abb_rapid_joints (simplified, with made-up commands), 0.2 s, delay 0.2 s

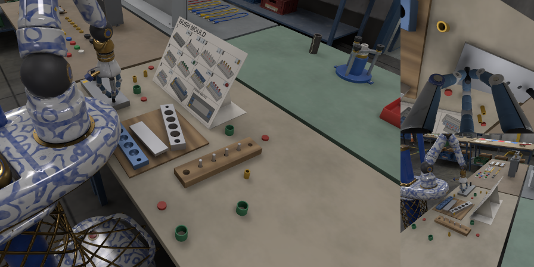R joints -54 32 -20 131 34 21 -67, 336 203 64, 1 2 -100, 32 95 3, 9, tips 0 -11 146, 10 6 147, -12 6 147. Torso joints 576. Base. Camera -172 -701 707, 58 50 -64, 68 -73 3
MoveAbsJ [-53.6,31.6,-20.2,131.3,33.6,20.8,-66.6], v10, fine, tool0;
g_MoveTo 8.5;
Set_thumb [0.0,-10.7,145.9];
Set_index [10.5,6.4,146.6];
Set_middle [-12.5,5.8,147.2];
Set_torso [575.9];
Set_base [0.0,0.0,0.0];

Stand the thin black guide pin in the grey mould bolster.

MoveAbsJ [-56.9,27.3,-24.7,131.7,29.3,25.0,-63.3], v150, fine, tool0;
g_MoveTo 22.0;
Set_thumb [0.0,-20.9,145.7];
Set_index [18.4,11.1,146.5];
Set_middle [-19.1,10.3,146.8];
Set_base [-0.2,-0.1,0.0];
